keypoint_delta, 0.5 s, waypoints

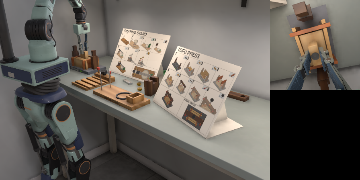R -370 482 1975, 0 100 1, -72 0 -69, 25. Base. Camera 612, -2 37 93, 100 5 0

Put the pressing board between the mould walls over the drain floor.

R500513500493500493507500507 B500500500
